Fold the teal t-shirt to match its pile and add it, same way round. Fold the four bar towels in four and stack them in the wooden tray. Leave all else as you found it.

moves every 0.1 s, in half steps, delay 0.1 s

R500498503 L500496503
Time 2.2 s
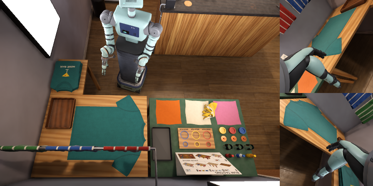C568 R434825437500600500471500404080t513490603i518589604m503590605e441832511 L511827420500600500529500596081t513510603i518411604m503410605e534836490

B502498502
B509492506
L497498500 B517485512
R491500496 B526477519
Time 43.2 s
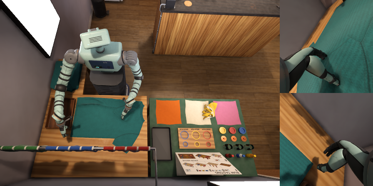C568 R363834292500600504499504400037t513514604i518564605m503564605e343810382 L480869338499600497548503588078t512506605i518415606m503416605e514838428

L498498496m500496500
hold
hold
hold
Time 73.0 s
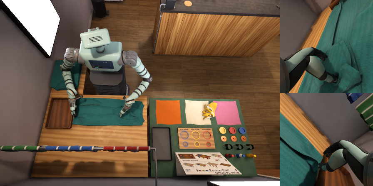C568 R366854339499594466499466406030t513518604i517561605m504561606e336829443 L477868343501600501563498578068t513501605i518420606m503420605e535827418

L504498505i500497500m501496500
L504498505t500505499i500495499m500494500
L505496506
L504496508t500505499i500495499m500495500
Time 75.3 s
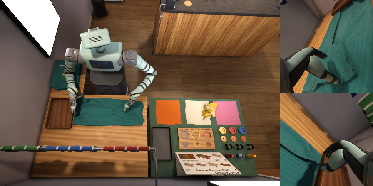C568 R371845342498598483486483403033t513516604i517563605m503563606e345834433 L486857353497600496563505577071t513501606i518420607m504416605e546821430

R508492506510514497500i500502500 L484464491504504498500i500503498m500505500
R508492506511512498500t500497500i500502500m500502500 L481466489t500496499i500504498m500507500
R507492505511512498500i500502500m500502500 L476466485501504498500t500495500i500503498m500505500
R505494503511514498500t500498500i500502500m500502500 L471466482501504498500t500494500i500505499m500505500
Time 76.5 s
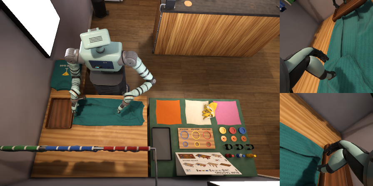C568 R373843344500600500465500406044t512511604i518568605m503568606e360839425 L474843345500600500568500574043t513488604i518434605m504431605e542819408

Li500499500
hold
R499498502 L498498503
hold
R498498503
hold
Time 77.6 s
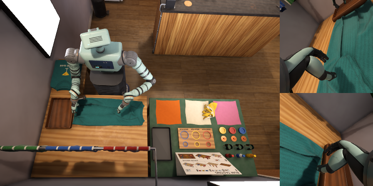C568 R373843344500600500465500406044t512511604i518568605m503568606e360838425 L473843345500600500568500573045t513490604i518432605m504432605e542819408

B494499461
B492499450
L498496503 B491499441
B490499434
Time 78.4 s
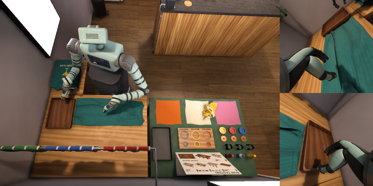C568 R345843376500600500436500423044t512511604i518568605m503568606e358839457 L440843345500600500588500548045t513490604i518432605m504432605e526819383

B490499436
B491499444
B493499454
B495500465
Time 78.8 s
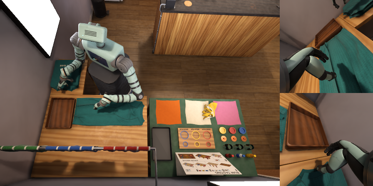C568 R334843400500600500422500437044t512511604i518568605m503568606e363838477 L421843350500600500596500529045t513490604i518432605m504432605e512819370

B496500478
B498500491
hold
hold
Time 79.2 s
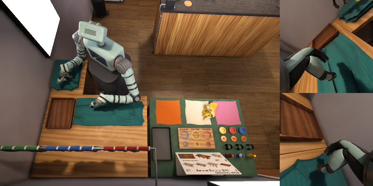C568 R331843409500600500418500443044t512511604i518568605m503568606e366838484 L414843353500600500598500522045t513490604i518432605m504432605e507819367

hold
hold
hold
R503498500500492500500 L497498500
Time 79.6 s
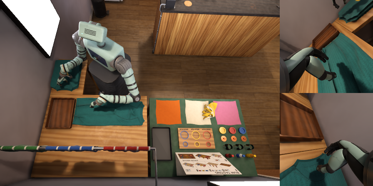C568 R331843409500600500418500443044t512511604i518568605m503568606e366838483 L414843353500600500597500522045t513490604i518432605m504432605e507819367

R506498495500484500500i500501500 L495498497
R510498490500474500500 L492496494498502499500
R515498486500466500500 L489496492
R515496486500464500500 L487498491497504500500
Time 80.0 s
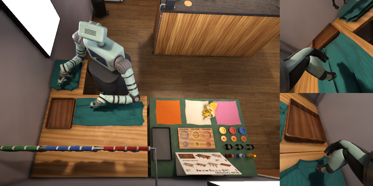C568 R332843407500600500428500431045t512511604i518568605m503568606e363838485 L413843352501600499598500522045t513490604i518432605m504432605e506819366

R515496486498464499500t500499500m500501499 L487498491i500499500
R516498484498464499500 L487496491
R518498486500464500500m500501500 L485496490500502500500
R518498486500464500500 L485498490498504499500
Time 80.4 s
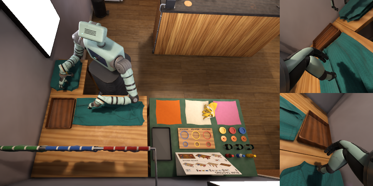C568 R336843403500600500449500414046t512510604i518568605m503568605e357835487 L410843349500600498598500520046t513490604i518431605m504432605e503819364

R516496484498462499500 L484498488497504500500t500501500m500499500
R516496484498462499500 L484498488
R519498484500464500500 L483498490497502500500
R519498484500464500500 L481496489
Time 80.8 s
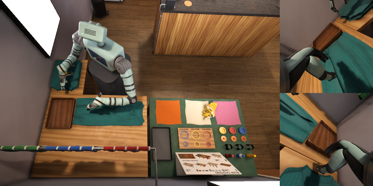C568 R340843399499600500479500402046t512510604i518568605m503569605e349832487 L405844346501600497599500517047t513490604i518431605m504431605e498818362

R519498484498464499500i500501500 L482496487498502499500
R520496482498464499500 L480498486
R519498484500464500500 L480498486499502502500
R519498484500464500500 L480498486499504502500
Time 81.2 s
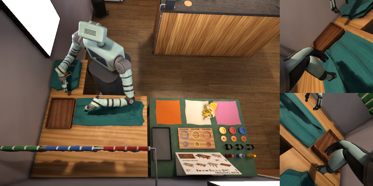C568 R344843395500600500504500400046t512510604i518569605m503569605e345830485 L401844343501600496599500516047t513490604i518431605m504431605e494818360

R520498482500464500500t500499500m500501500 L479498488497504500500i500499500
R520498482500464500500 L478498487
R520498482498464499500 L479498485497502500500
R520498482498464499500e492492470 L479498485
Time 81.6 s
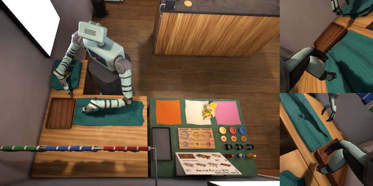C568 R348844391499600500531500405047t512509604i518569605m503570605e341827481 L396844340501600495599500514047t513490604i518431605m504431605e489817358

R520498482500464500500e494492467 L478498487498502499500t500501500m500499500
R522498483500464500500e491490464 L476498485498504499500
R522500483500464500500e491490464 L477500484
R523500482500464500500e493488461 L477498484499502502500
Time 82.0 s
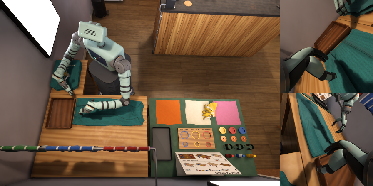C568 R352844387500600500556500417047t512509604i518569605m503570605e339825474 L391844336501600494599499511048t513491604i518431605m504430605e484816357

R521498481500464500500t500499500i500501500e495486459 L476498485i500499500
R521498481500464500500e497486459 L476498485497502500500
R522500483500464500500e497488459 L476500485497504500500
R523500482500464500500e500486458 L476498483
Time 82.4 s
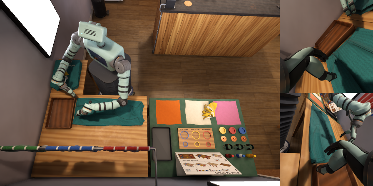C568 R357844382500600500577500436048t512509604i518570605m503570605e338822465 L385845332501600493600500509049t513491604i518430605m504430605e478815356

R521498481500464500500m500501500e502486455 L476500483498502499500t500501500m500499500
R523498482500464500500 L474498484497502500500
R523500482500464500500 L474500484497502500500
R523502482500464500500 L474502484497504500500
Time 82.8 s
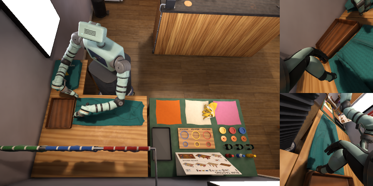C568 R362845378500600500592500460049t512509604i518570605m503570605e338819456 L379845328501600492600500508050t512492604i518430605m504429605e472813354

R523510482500464500500 L473508483499506502500
R524532480500466500500 L471530482500506500500
R526550481500466500500 L472550480498508499500
R520550485499472502500 L476550485499508502500
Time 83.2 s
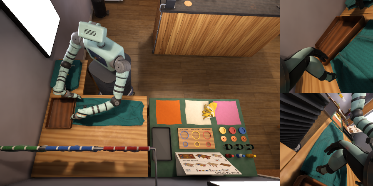C568 R367851373500600500599500487049t512509604i518570605m503571605e341816446 L373851323501600492600499503050t512492604i518430605m504429605e464811354

R514536490499480502500 L483538490499506502500
R510518497 L492518497
R504504501498498499500 L499502502
hold
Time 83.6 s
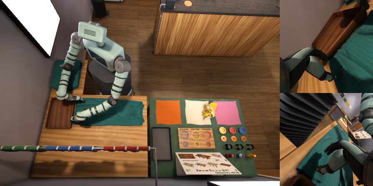C568 R369858371500600500600500500049t512509604i518570605m503571605e346816440 L370858321500600491600500499050t512492604i518430605m504429605e458811356

hold
R500502503 L502502501
R499510504 L500510500
R499516504 L499516502503500500500
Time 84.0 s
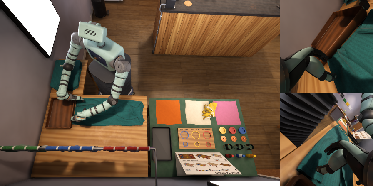C568 R369859371501600500600499500049t512509604i518570605m503571605e347816441 L370859321500600491600500499050t512492604i518430605m504429605e458811356

R499522504 L499522502504500501500
R499524504 L499524502504500501500
R499524504 L500524503
R500524503 L500522503
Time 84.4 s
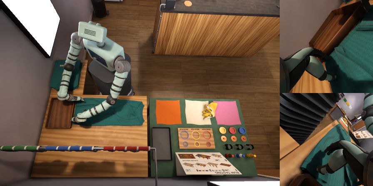C568 R369864372501600500600499499049t512509604i518570605m503571605e348818441 L369865321500600494600500499050t512492604i518430605m504429605e455811358

R503524502 L500522503
R502518501 L503516502
R500512503 L503510502
hold
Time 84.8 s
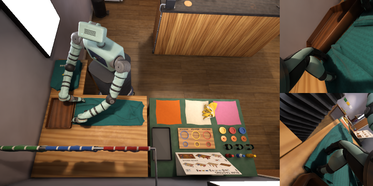C568 R369870372501600500600499499049t512509604i518570605m503571605e350819441 L369869321500600494600500499050t512492604i518429605m504429605e453812359

Rt501500500 L502504501
R500502500
Ri500501500 Lm499500500
hold
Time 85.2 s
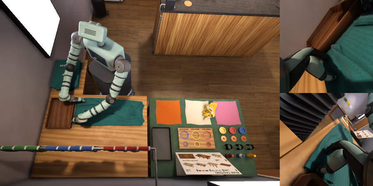C568 R369870372501600499600499499050t512508604i518570605m503571605e350819441 L369869321499600494600500499050t512492604i518430605m503430605e453812359

Rt501502500i500498500m500498500 Lt501498500i500502500m500502500
R502502501t501509500i500495500m500497500 L503502502t501491500i500506500
R504502501t501518498i500489499m500494499 L506502502t501481498i500512499m500505500
R506500502t502529494i499482497m500490498 L507504500t502471493i500519497m500509498
R506502502t503531490i499479495m500488497 L507504500501500498500t503469490i499522495m500512497
R506500502t502521493i500484496m500489499 L509502501t502480493m500511498
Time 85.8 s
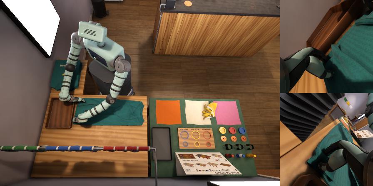C568 R370870372500600500600500499018t513529601i517557604m503562603e351819441 L370870321500600494600500499018t513471601i518443604m504438603e454812359

Rt500506499i500493499 Lt501494499i500508499m500506500
R505498503t499499502i500497500m500497501 L506500502t500501501i500504500m500503501
R506498502t499498502i500497500m500499501 L509500501t500503502i500503500m500501501
R506498502t499496502i500500501m500500501 L509500501t500505502i500501500m500499501
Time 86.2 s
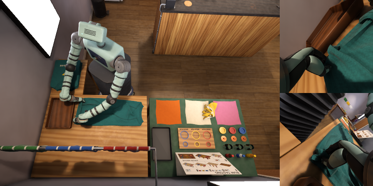C568 R371870372501600500600499499005t514535600i517552603m503555603e351819441 L370870321500600495600500499006t514465600i517448603m504445603e454812359

R506498502t499493502i501502501m500501501 L509502501t499511504i501495502m500499502
R506500502t499490503i501504502 L509502501t499512504i501496502
R507500500t499494502i500502501m500500501 L509502501t499506502i501498501
Rt500500501m500501501 L509504501t500496500i500501500m500501500
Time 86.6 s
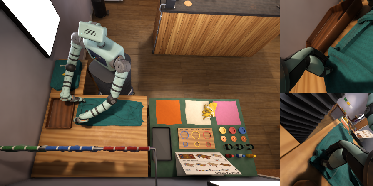C568 R372870372501600500600499499011t513529603i518552604m503554604e351820441 L372869321500600494600500499017t513474604i517446605m504444605e456813359

R504500501t501511497i500494498m500497499 L509504501t502483495i500510497m500505498
R504500501t502522491i500487495m500493497 L509504501t503473489i499517494m500509497
R504500501t503527487i499483493m500491497 Lt503474487i499518493m500510497
R506500502 L509502501m500508497
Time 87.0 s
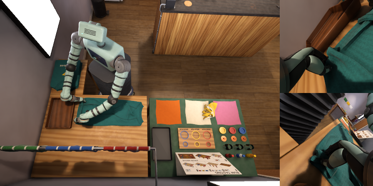C568 R373870372501600500600499500004t513533602i518549604m503552603e352820441 L373870321500600495600500499004t513465602i518449604m504448604e457813359

R506498502 L509502501t503478488i500517493
R507498500t504524488i501484493m501493498 L509502501m501507497
Ri501483493e510504497 L509502501t503478488i499518493m501508497
Rt504524487m501492497 Lt503477488
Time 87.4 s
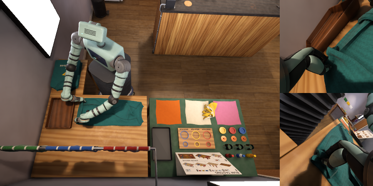C568 R374870372501600500600499500003t512534602i516549604m503550604e352820441 L374870321500600495600500499002t514464602i519450604m504450604e458814359

R503500502t504525487i501482493
Lt504476487i502518492m500508497
Ri502482492 L503502500
Rt503526486i499481491m500491496
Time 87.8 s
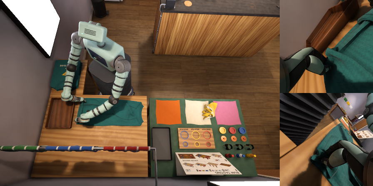C568 R374870372500600500600500499002t514534603i518549605m504550604e353821441 L374870321500600495600500499002t512465602i514450604m504451604e459814359

L503500500
R502494501 L504494501
R503484502e488492499 L504486501
R505474503e478486499 L506476502
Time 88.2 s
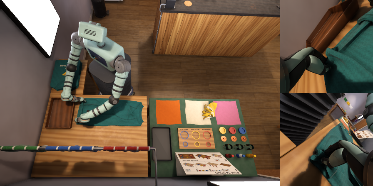C568 R374869372501600500600499499002t514534603i518549605m504549604e353821441 L375869321500600495600500499002t512465602i514450604m504451604e459814358

R505466503e480486498 L506466502
R508462503 L508464503
R508464503 L506464502
R506464502 L506464502
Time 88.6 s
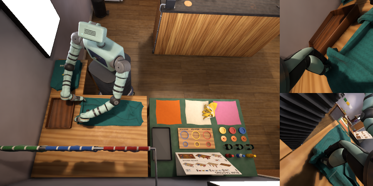C568 R376862372500600500600500499002t514534603i518549605m504549604e349818441 L376863321500600494600500499002t512465602i514450604m504451604e462813357

R504466501 L507464500
R504472501 L506470502
R503478502 L503478502
R502488504
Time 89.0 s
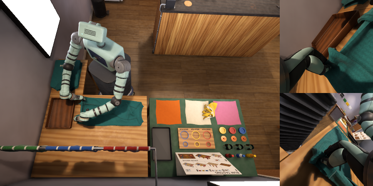C568 R377856372500600500600500499002t514534603i518549605m504549604e346817441 L377856321500600495600500499002t512465602i514450604m504451604e465812355

L500494503
hold
R502496501
hold
hold
R500498503
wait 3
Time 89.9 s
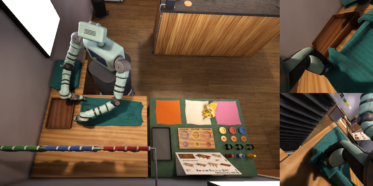C568 R377855372500600500600500499002t514534603i518549605m504549604e346816441 L377856321500600495600500499002t512465602i514450604m504451604e465812355

hold
R507484500500500503500 L507484500500500503500
R514468498499500504500 L514468498499500504500
R522454496500500507500 L522454496500500507500
R531444495500500510500 L529446494500500507500
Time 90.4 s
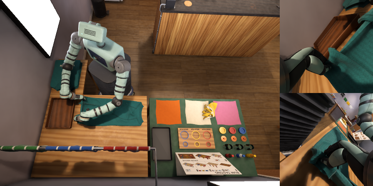C568 R379851371498600500600502499002t514534603i518549605m504549604e345815440 L379851320498600494600502499002t512465602i514450604m504451604e467812354

R536444494500500510500 L533442492500500510500m500508496
R537446492500500510500 L536446491500500510500
R541448490500500510500 L540448492500500510500e538498495
R544450490500500510500 L543452491502500511500
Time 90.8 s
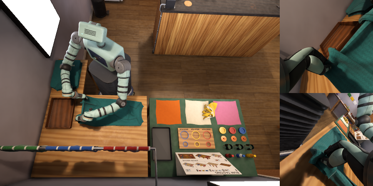C568 R386839369490599500599510499002t514534603i518549605m504549604e345809434 L386840318491599494600509499002t512465602i514450604m503451604e476810351

R549454490500500510500e521472461 L547454489501500513500
R549458490500500510500e525472461 L550458489499500512500
R542466493499500509500 L543466491500500510500
R531476495498500506500 L529476494501500506500i503519492
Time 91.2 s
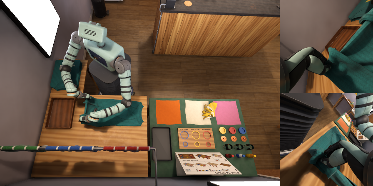C568 R397830366482598500598518499002t514534603i518548604m504549604e348803426 L396830315481598494598519499002t512465602i514450604m503451604e487810351

R514488498 L514486498500500503500
R502494501
R498496503500500500500
hold
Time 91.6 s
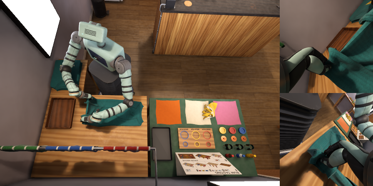C568 R399828365480598500598520499002t514534603i518548604m504549604e350800423 L399829314479598495598521499002t512465602i514450604m503451604e491809351

Lt505475487
hold
R502496504
L499496504m501509496
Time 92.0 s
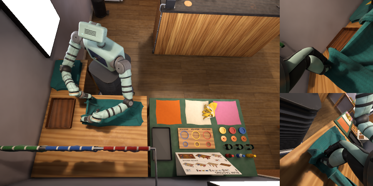C568 R399828365479598500598521499002t514534603i518548604m504549604e350800423 L399829315479598495598521499002t512464602i514450605m503451604e491809352

R499496504
Li502520491
hold
Lt504475486
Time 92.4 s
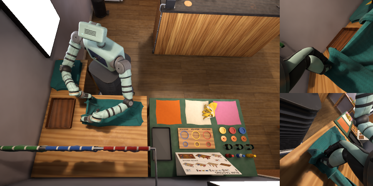C568 R399828366479598500598521499002t514534603i518548604m504549604e350800423 L399828315479598495598521499002t513464603i517450605m504450604e491809352

hold
B498502500
B492508500
B484517500
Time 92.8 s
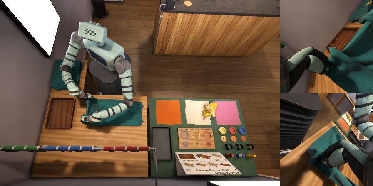C568 R400828366480598500598520499002t514534603i518548604m504549604e350800423 L399829315480598495598520499002t514464603i519450605m504450604e491809352

B477525500
B470532500
B464538501
L506496502 B460542501
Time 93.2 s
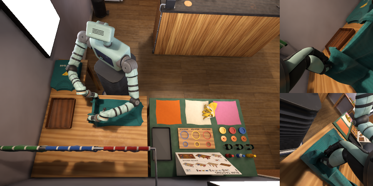C568 R420828369480598500598520500002t514534603i518548604m504549604e370800426 L419828318480598495598520500002t514464603i519450605m504450604e512809354

Lm500510496 B457545500
B456547500
B456547501
B457545501
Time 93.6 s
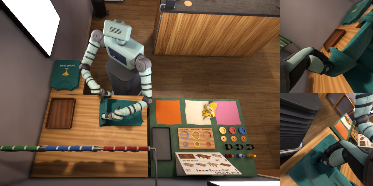C568 R444828372479598500598521500002t514534603i518548604m504549604e391800428 L444828321479598495598521500002t514464603i518450605m504451605e532809357

B459543500
B464539500
Lt503474486 B470533501
B476526501
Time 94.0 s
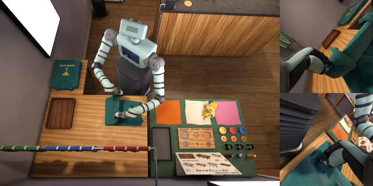C568 R470828375479598500598521500002t514534603i518548604m504549604e417800432 L470828324479598495598521500002t514464603i518450605m504451605e558809361

B483518500
Li498520491 B490510500
R495498504 Lm500510495
hold
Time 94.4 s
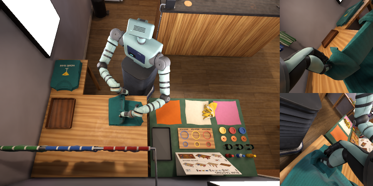C568 R479828376479598500598521500002t514534603i518548604m504549604e429800433 L479828325479598495598521500002t514464603i518450605m504451605e569809362

hold
Li499521490
hold
hold
